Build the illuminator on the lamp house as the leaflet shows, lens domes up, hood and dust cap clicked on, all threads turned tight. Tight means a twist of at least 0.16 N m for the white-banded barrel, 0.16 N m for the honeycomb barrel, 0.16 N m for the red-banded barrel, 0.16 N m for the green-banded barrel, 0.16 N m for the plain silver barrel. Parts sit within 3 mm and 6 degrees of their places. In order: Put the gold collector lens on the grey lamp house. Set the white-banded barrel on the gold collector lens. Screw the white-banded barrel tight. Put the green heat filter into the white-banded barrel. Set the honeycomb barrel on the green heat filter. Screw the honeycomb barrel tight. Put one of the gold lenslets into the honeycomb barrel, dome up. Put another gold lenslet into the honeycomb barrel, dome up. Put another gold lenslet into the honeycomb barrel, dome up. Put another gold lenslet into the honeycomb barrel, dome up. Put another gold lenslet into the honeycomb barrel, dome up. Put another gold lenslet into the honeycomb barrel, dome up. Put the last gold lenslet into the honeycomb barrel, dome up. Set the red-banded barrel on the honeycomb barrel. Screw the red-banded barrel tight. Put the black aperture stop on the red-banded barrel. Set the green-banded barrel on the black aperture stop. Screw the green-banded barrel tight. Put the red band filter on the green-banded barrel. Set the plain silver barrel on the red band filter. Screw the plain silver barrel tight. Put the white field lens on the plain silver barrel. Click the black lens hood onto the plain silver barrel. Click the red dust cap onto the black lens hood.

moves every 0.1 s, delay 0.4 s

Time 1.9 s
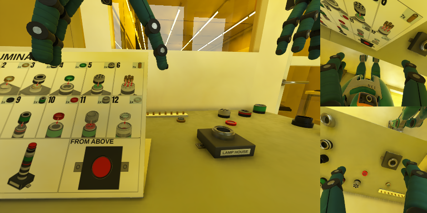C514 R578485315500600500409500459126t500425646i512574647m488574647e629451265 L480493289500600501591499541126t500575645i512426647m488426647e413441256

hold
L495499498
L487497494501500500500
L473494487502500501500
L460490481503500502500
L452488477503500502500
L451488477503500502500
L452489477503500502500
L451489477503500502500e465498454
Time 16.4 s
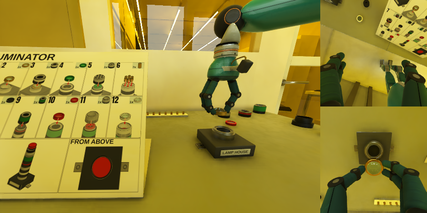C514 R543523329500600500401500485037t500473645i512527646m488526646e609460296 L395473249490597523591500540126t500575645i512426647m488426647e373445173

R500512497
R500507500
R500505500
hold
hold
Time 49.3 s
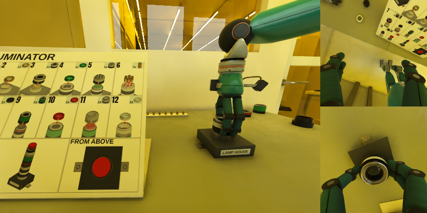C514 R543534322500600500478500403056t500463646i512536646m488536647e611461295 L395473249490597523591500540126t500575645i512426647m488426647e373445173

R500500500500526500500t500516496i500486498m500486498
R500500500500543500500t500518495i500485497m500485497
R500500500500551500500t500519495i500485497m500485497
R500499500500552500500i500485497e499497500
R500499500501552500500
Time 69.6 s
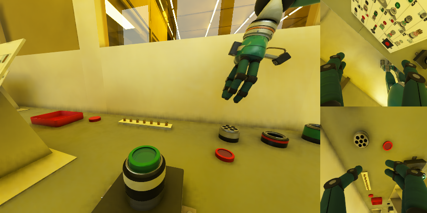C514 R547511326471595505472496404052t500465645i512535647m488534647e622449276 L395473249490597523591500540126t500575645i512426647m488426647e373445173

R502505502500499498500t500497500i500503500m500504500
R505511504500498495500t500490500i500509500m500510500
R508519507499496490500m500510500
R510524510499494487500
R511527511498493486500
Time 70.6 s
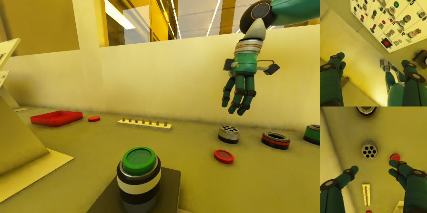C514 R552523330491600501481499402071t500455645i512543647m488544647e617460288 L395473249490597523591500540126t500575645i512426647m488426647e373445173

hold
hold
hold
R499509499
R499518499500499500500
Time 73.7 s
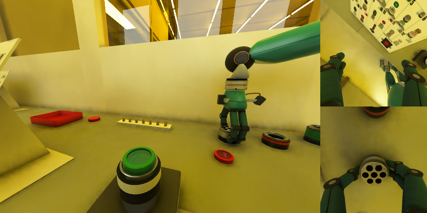C514 R555545332500600500486500401052t500465645i512534646m488535646e615469292 L395473249490597523591500540126t500575645i512426647m488426647e373445173

R468470472500478500500
R466474470500478500500e487499513
R465477468499477500500e482501517
R464479468499477500500
R463481468500478500500
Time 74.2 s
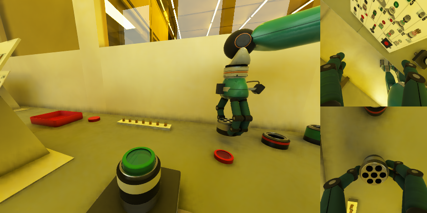C514 R548534326500600500503500400052t500465645i512534646m488535646e614466292 L395473249490597523591500540126t500575645i512426647m488426647e373445173

R463483467499478500500
R463483466499478501500
R463485466500478501500
R462487466500477500500
R461488466499477500500e443499520
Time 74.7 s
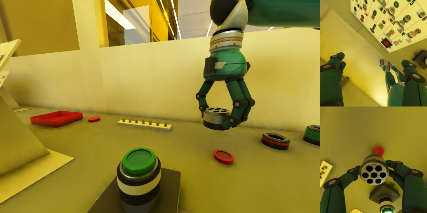C514 R527521306500600501548500413052t500465645i512534646m488535646e599469305 L395474249490597522591500540126t500575645i512426647m488426647e373445173

R461490466499478500500
R462491465500478500500e441490510
R461493464500478500500e442483504
R463495467500479500500e444488499
R471497474499483501500e457495497
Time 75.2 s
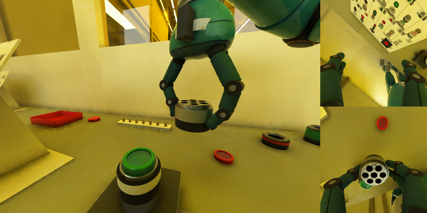C514 R506514287500600500581500441052t500465645i512534646m488535646e570470317 L395474249490597522591500540126t500575645i512426647m488426647e373445173

R482500483499489501500e472501497
R492500492
hold
R500499500500500500500
hold
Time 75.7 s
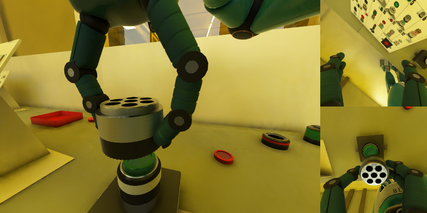C514 R488511270500600500597500475052t500465645i512534646m488535646e543466317 L395474249490597522591500540126t500575645i512426647m488426647e374445173

hold
R502503510
R505507519
R506511521
R505515518
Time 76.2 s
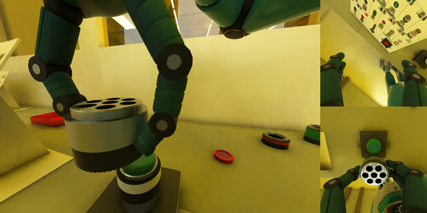C514 R486511269500600500597500477052t500465645i512534646m488535646e542466317 L395473249490597523591500540126t500575645i512426647m488426647e373445173

R503518512
R502520508
R501516504
R500511501
R500507499
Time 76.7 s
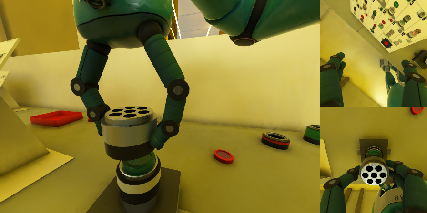C514 R488516277500600500597500477052t500465645i512534646m488535646e549470318 L395473249490597523591500540126t500575645i512426647m488426647e373445173

R500504499
hold
hold
R499501500500522500500t500517496i500485497m500485497
R499501500500545500500
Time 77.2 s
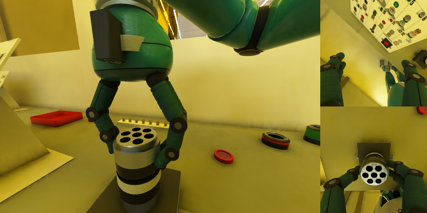C514 R489524280500600500597500477052t500466645i512535646m488535646e552475318 L395473249490597523591500540126t500575645i512426647m488426647e373445173

R499501499500553500500
R499501499500554500500
R499501499500554500500e501495500
R499501499500553501500
R498501499500554501500
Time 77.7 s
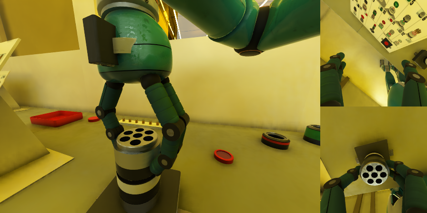C514 R489524280500600500579500439052t500466645i512535646m488535646e552475318 L395473249490597523591500540126t500575645i512426647m488426647e373445173

R498501499499554500500
R498501499499554500500
R498501500500554500500
R498501500500554501500e499495500
R498501500500554501500
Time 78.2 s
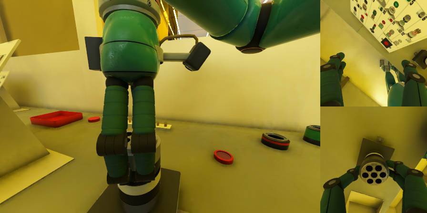C514 R489525280500600500489500401052t500465645i512534646m488535646e552473318 L395474249490597522591500540126t500575645i512426647m488426647e373445173

R498500500500554501500t500519496i500487498m500487498
R498500501500554501500
R498501501500553501500
R498501501500554501500
R498500501500554501500
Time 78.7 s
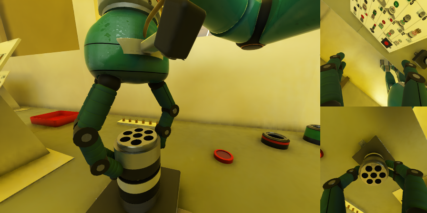C514 R489524279500600500410500457052t500465645i512533646m488534646e552471318 L395473249490597523591500540126t500575645i512426647m488426647e373445173

R498500501500554501500e500494499
R498501501500554501500
R498501501500554501500
R499500501500554501500
R499500501501554500500
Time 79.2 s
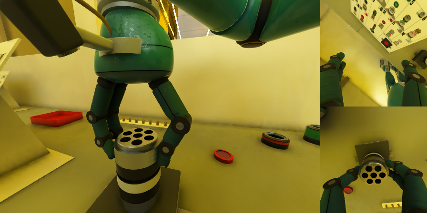C514 R489524279500600500416500554052t500464645i512533646m488534646e552469318 L395473249490597523591500540126t500575645i512426647m488426647e373445173

R499500501501554500500
R499500501501550501500
R499500501500531501500e500495499
R499500501500512500500
hold
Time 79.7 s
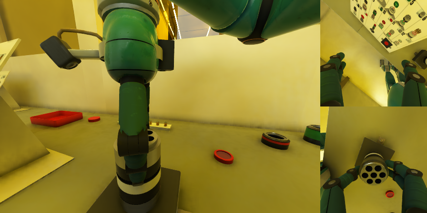C514 R489524279500600500491500600052t500465645i512533646m488534646e553468318 L395474249490597522591500540126t500575645i512426647m488426647e373445173

hold
R499501501t500514497i500490498m500489498
R499501501501499500500t500505500i500497500m500496500
R499501501501497500500t500499500i500501500m500501500
R500501502500492500500t500498500i500502500m500502500
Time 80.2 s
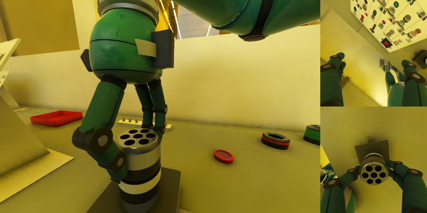C514 R489524279500600500539501592052t500465645i512534647m488534646e553467318 L395473249490597523591500540126t500575645i512426647m488426647e373445173

R500501502500474500500t500497500i500503500m500503500
R500501501500457500500t500498500i500503500m500503500
R501500500500449500500
R501500500500448500500
R500500500500448500500
R500500500500448499500
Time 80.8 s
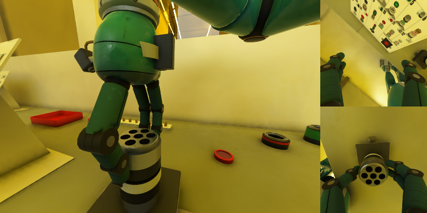C514 R489525280500600500511500599059t500461645i512536647m488537647e553468318 L395473249490597523591500540126t500575645i512426647m488426647e373445173

R500500501500448500500
R500500500500448500500e500500500
R500500500500448500500
R499500500500448500500
R500501500500448500500i500501500
